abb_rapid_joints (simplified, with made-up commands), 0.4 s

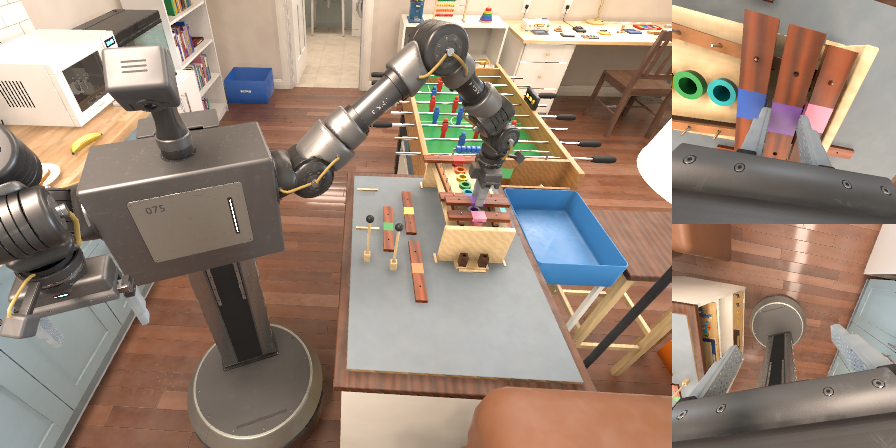R joints 140 25 -94 126 -75 46 -165, 359 -146 381, 0 0 -100, 0 -100 0, 110. L joints 3 133 -84 95 -10 38 -25, 90 771 194, 0 -1 -100, 92 -38 0, 33. Torso joints 746. Base. Camera 764 92 866, -70 24 -67, 33 95 0
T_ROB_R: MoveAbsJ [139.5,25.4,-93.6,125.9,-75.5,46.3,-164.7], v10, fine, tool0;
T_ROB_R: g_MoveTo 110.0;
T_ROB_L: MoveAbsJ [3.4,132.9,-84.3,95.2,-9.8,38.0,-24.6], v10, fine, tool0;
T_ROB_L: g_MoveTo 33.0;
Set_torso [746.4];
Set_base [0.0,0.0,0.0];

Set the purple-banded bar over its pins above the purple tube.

T_ROB_R: MoveAbsJ [139.5,25.5,-93.6,126.0,-75.5,46.3,-164.7], v10, fine, tool0;
T_ROB_L: MoveAbsJ [3.5,131.6,-84.4,95.3,-9.7,36.6,-24.5], v30, fine, tool0;
T_ROB_L: g_MoveTo 24.9;
